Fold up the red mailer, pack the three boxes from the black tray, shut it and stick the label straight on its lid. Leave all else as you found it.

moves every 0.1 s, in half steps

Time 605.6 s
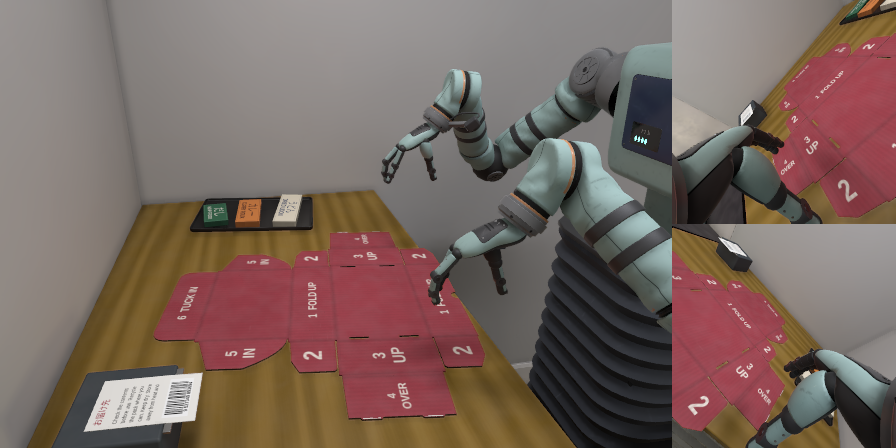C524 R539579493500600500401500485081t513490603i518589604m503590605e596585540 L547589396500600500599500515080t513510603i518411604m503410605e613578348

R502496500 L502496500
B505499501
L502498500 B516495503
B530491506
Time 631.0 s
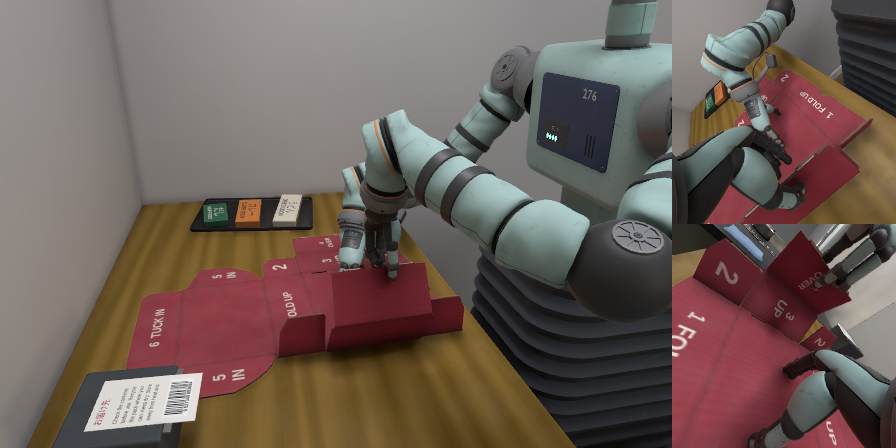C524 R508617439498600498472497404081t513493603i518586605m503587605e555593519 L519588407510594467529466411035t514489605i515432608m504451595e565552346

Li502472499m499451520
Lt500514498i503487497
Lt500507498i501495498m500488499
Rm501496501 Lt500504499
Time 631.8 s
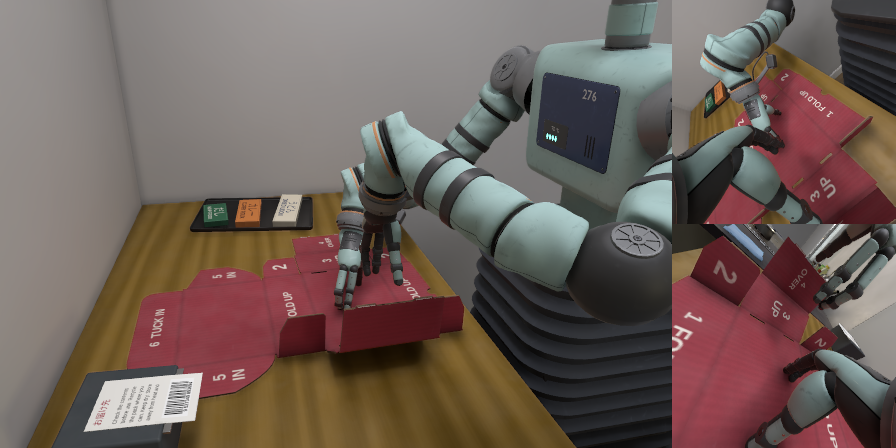C524 R507617438499600498472498404075t513490603i516586605m503570602e554593518 L519588406510594468529466411080t513511603i518410604m503410605e565552346

Rt499499500i498503499m502456461
R502516510i498503499m502478466
Ri498501499
Ri497501499
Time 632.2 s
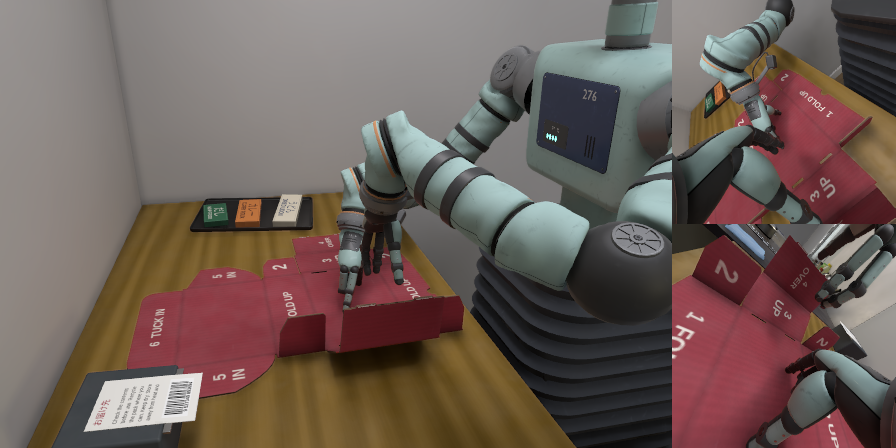C524 R508617438499600500472499404059t513490604i514588604m505537564e554592518 L519588406510594468529466411080t513511603i518411604m503410605e565552346

R500516508496500500500t500498499m500500498
R500512510t500504501i498498500 L500496504t500498500i500501500m500502500
R485484522494496500500t500509499i499493500 L493486524506492504500t500497501i500502501
R467446537492494502500t501513495i500488493 L487472548514480508500t500497501i500503501m500503500
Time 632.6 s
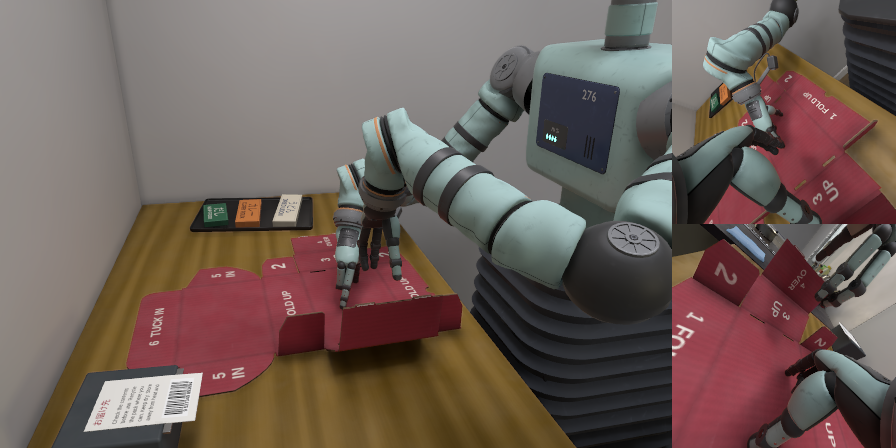C524 R505615441500600498474498403052t513495604i512582606m505537563e553592519 L517586410510595471534470411080t513509604i518412605m503412605e564552346

R445442550490492502500t500515489i500489491e469474527 L480488565518474510500
R428468564492492502500t500512488i501490487e473474523 L480516575520474513500
R420488570492492502500t500510491i501491491e473474521 L482542572522474513500
R418496572494492502500t500505499i501495499m500500499e472470515 L482560562522472513500
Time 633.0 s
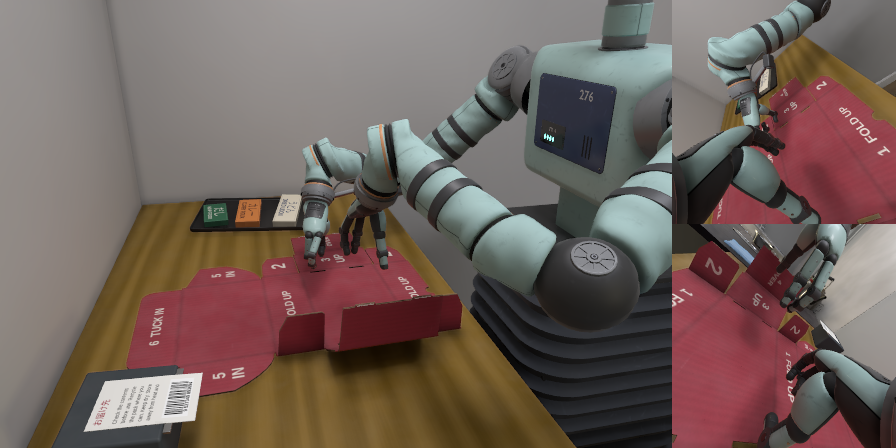C524 R489609455499600492481492402029t513511592i513568592m505537563e547586525 L512591426506599487553486417080t513507604i518414605m503413605e562560353

R416498572494492502500t500498500i500501499m500499500 L483574552520472513500
R418500570494492502500t500502499i500498499 L483580544520474513500
R432522564496492502500t500508497i500497498m500500499 L489588532516480510500
R450548557496492504500t499501499i499501499m500501500 L495592520510486508500
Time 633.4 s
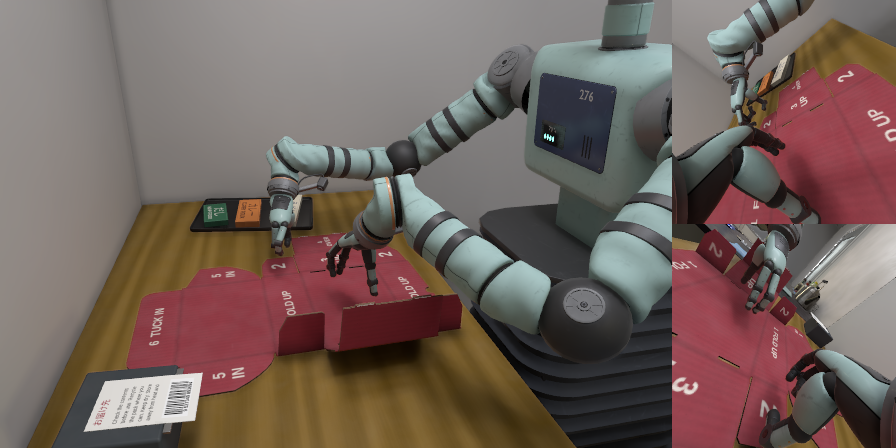C524 R472612469499599487487487402024t513515591i513566592m505536562e540579526 L508610434500600500567500426080t513507604i518414605m503414605e569575360

R475540535498494504500t500501499i500499499 L500574510506492506500
R496516512500498502500t500498500m500500501 L502546504
L504522500
Ri500499500
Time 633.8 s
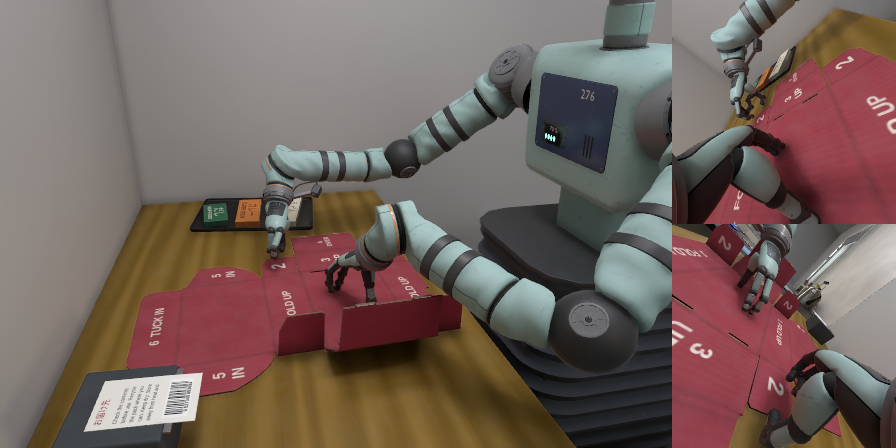C524 R470616472498599486489486402025t513513591i513566591m505537563e539578525 L508617436498600502569503428080t512508604i518414605m502414605e573581363

Lm501500501
hold
R500498498
Lt501498501
R500496498 Lm501500501
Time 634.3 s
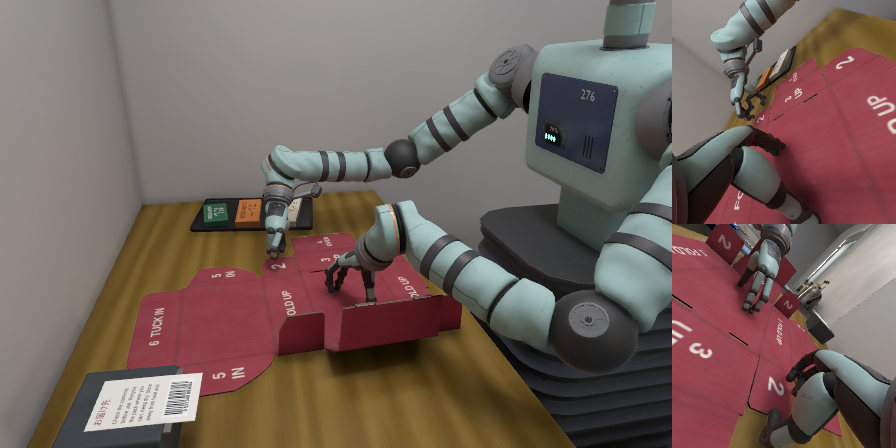C524 R470617472498599486489486402025t513513591i513565591m505537563e539578525 L508617436497600502569503428080t512509604i518414605m503414605e573581363

R500494498
Lt502498501m502500501
hold
Lt502497501
hold
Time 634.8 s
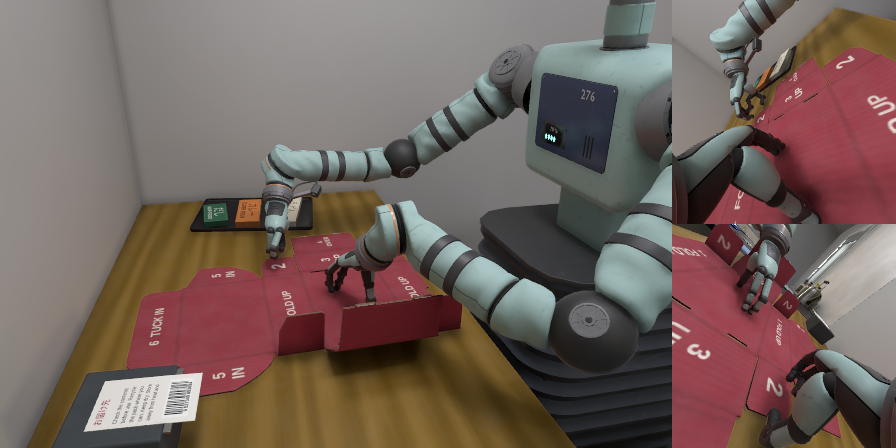C524 R470616472498599486489486402025t513513591i513565591m505537563e539578525 L508617435497600502569503428080t513508604i518414605m504414605e573581363

R500502500
R498516502500498500500 L504516498m501500501
R498522500 L504518498t501497501
R502512492
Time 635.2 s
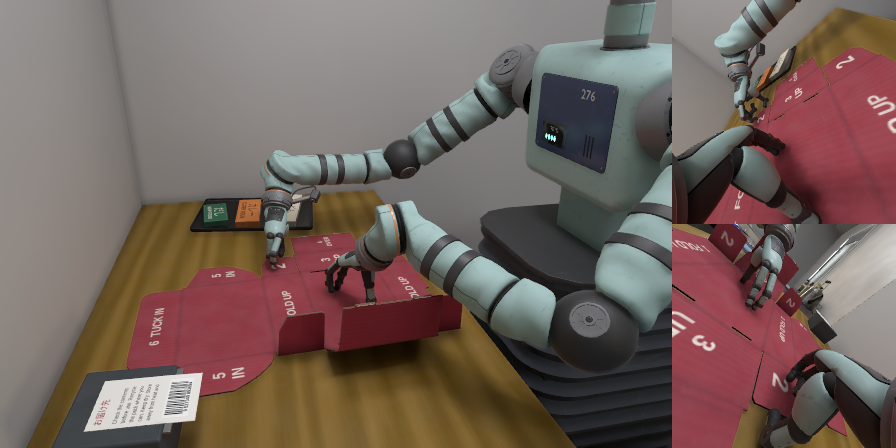C524 R470620472498599486490486401025t513513591i513565591m505537563e539578523 L508617435497600502569503428080t513508604i518414605m504414605e573581363

R504500488
R502492492 Lt501496501
R502484492
R502468490t502502499 L504518498
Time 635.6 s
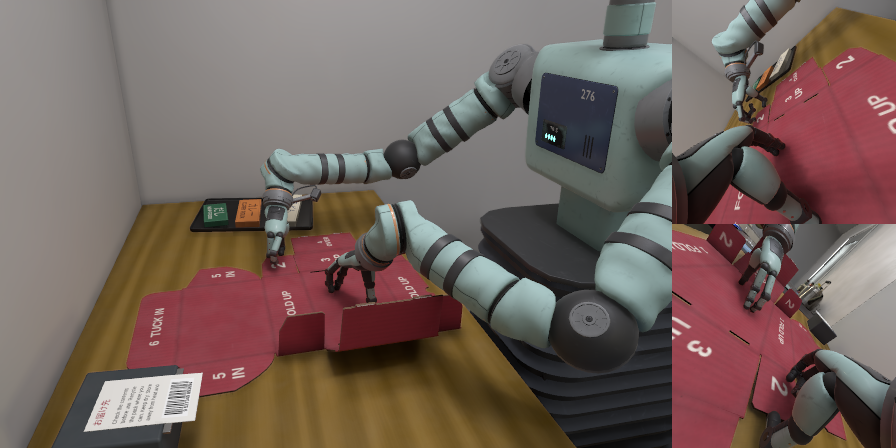C524 R470617471498599486490486401027t512511592i513565591m505537563e539578523 L508617436497600502569503428080t513509604i518414605m503414605e573581363

R504456484
R507450474t502503498 Lt502494502m501499502
R509448462
R513454446t503504498 Lm502498502
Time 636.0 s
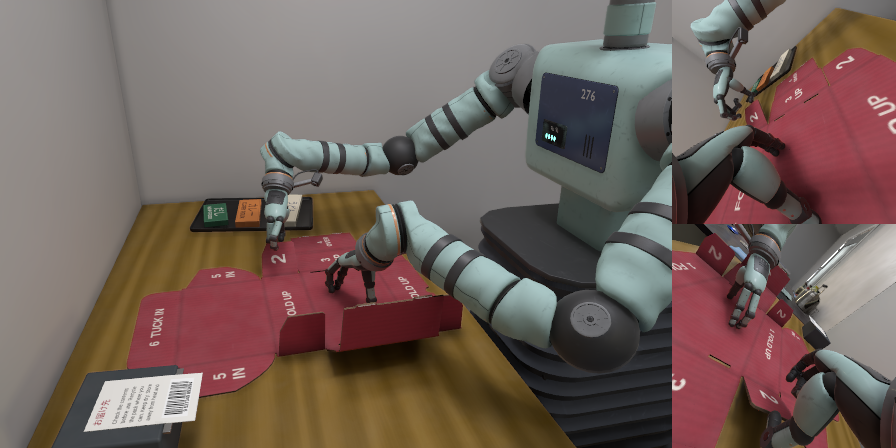C524 R471607466498599487490487401026t512512590i513565591m505537563e537576524 L508617436497600502569504428080t512509604i518414605m503415606e573581363

R518466432t504504498 Lt501495501i500502500m501500500
R520488421t504503499 Lt501491502i500506501m501503500
R520512417 Lt501486503i500508502m501505500
R520536423t503498501 Lt501488502i500504501m501503500
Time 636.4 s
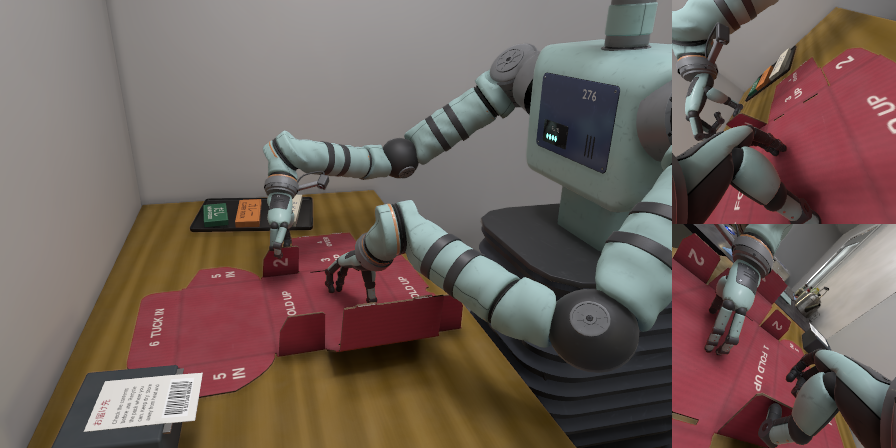C524 R476605449499599487490487401023t516516589i513565591m505537563e536576518 L508617436498600502569503428079t513508604i518419606m503414605e573581363

R516542434t501498501 Lt500491502i500501500
R513546454 Lt500493502i500499500m500502501
R509548470t500498501 Lt500494502i500498500m500501501
R504540482t499498501 Lt500495502i500498500
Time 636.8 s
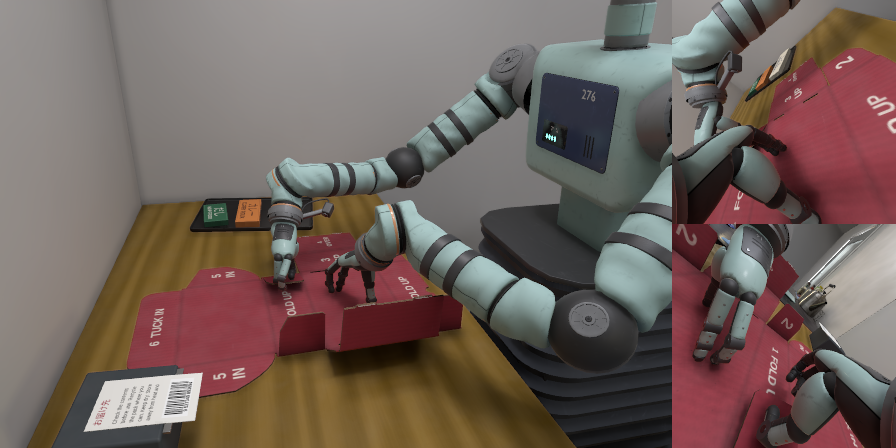C524 R478616440499599486490486401025t516514590i513565591m505537563e538579510 L508617436498600502569503428079t513508604i518418606m503414605e573581363

R502528492 Lt500496501i500498499
Rt498499500
R500498504t497500500 Lt500493502i500501500m501502501
R496470512e498500508 Lt501493502
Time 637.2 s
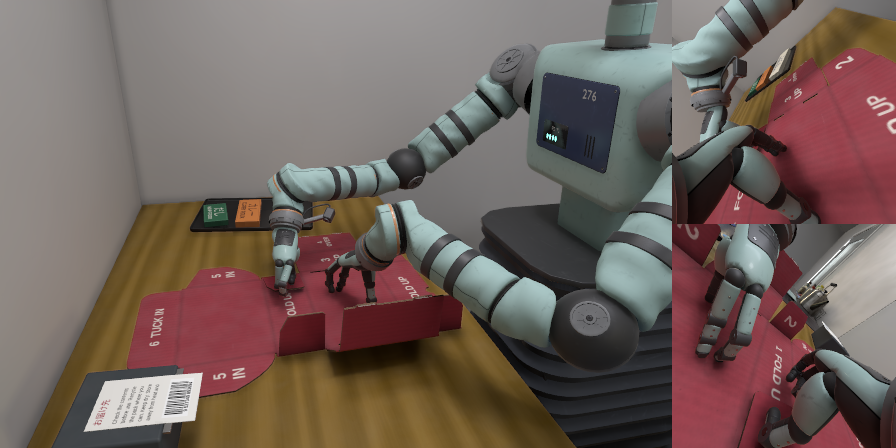C524 R478616440498599487490487401025t514513590i513565591m505537563e538579509 L508617436498600502569503428079t512508604i517419607m503414605e573581363

R491442526 Lt501495502i500498500
R491436544t499499500 Lt500493502i500498500
R488444560 Lt500491502i500500499m500502501
R486452576
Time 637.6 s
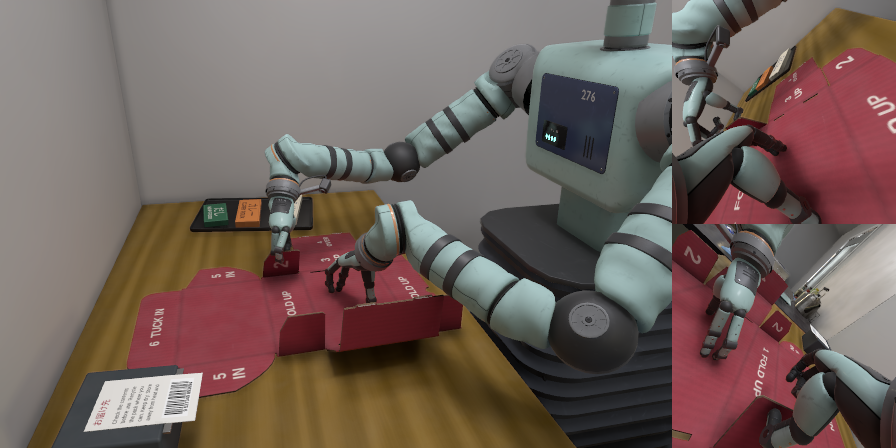C524 R476604451498599486490486401026t513513590i513565591m505537563e537577516 L508617436498600502569503428079t513508604i518419607m503414605e573581363

R492462586 Lt500492502
R506478588t501500500 Lt500493502i500499500
R520496589 Lt500494502i500497500m501501501
R530510589
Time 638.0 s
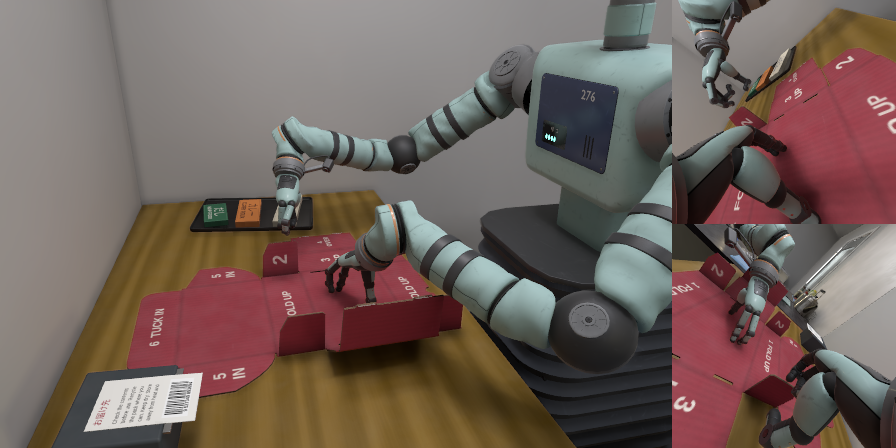C524 R478601471498599486490486402026t514513590i513565591m505537563e540577530 L508617436497600502569503428079t512508604i518418607m503414605e573581363

R536516587 Lt500492502i500499500m501502501
R540520585e548518557 Li500501500
R540522585 Li500501500
R538524585 Li500500499
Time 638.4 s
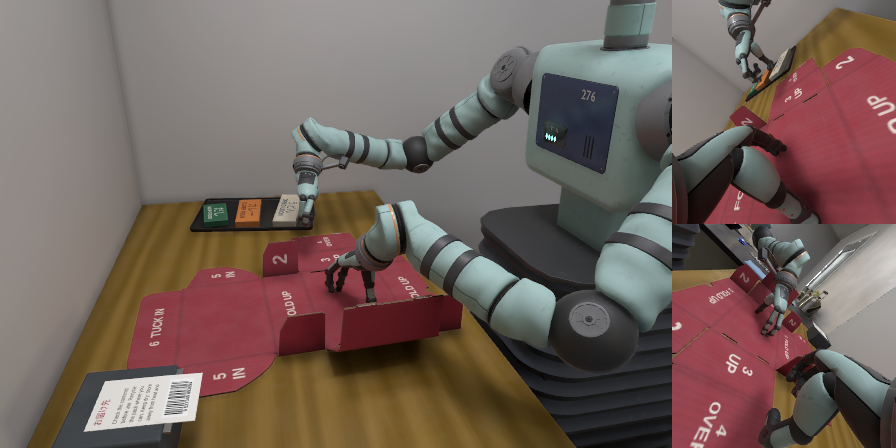C524 R486605490498599486490486402026t514513590i513565591m505537563e551581544 L508617436498600502569503428079t512508604i518418606m503414605e573581363

R536532579 Lt500494502i500499500
R532552563 Lt500495502i500498500m500501501
R525558545 Lt500496501
R513534520
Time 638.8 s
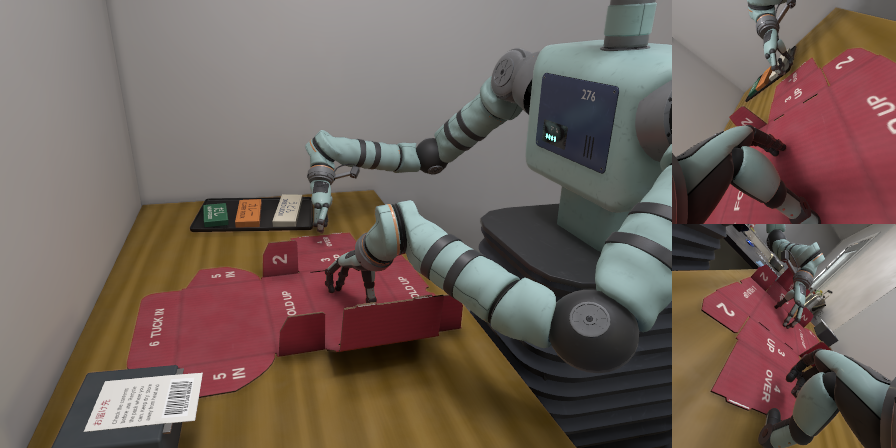C524 R493616502498599486490486402026t514513590i513565591m505537563e561584551 L508617436497600502569503428080t512509604i518417606m503414605e573581363

Lt501493502i500501500m501502501
Lt501491503i500502501
Lt501492502
R500502498 Li500501500
